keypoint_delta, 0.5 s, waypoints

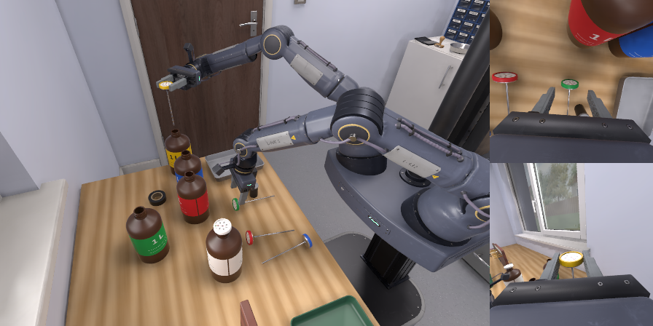R -261 395 869, -48 -3 -87, -88 0 48, 43. L -25 682 654, -16 98 8, -37 -13 92, 63. Camera 764, 0 64 77, 100 0 0

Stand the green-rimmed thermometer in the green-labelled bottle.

R499569500486500508514500492 L496549501497499501498501502
